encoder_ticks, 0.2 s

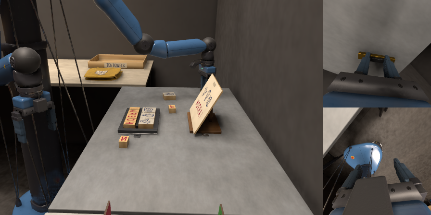R joints 8 -28 137 0 -109 -8, 255 -240 62, 0 0 -100, 0 -100 0, 94. L joints 44 30 64 0 -95 5, 466 587 27, 0 0 -100, -76 65 0, 39. Torso joints 692. Base. Camera 984 -697 439, -49 80 -35, 85 52 1
2138,1733,3603,2048,808,1957,94,2548,2394,2778,2048,973,2111,39,692,0,0,2048

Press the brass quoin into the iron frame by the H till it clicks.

2139,1732,3603,2048,808,1956,94,2547,2391,2801,2049,953,2111,27,692,0,0,2048
